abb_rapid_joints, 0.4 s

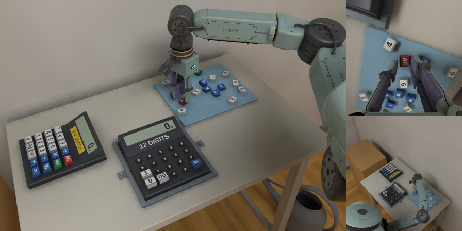R joints 32 103 -85 92 -77 95 -50, 743 142 865, 0 0 -100, 93 37 0, 27. Torso joints 568. Base. Camera -9 459 1510, 70 -26 -67, -38 -92 -4
MoveAbsJ [32.0,103.4,-84.6,92.1,-76.5,94.8,-50.4], vmax, fine, tool0;
g_MoveTo 26.9;
Set_torso [568.0];
Set_base [0.0,0.0,0.0];

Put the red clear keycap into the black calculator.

MoveAbsJ [32.0,102.5,-85.6,93.0,-77.5,93.7,-49.5], vmax, fine, tool0;
g_MoveTo 26.4;
Set_base [0.0,0.1,0.0];
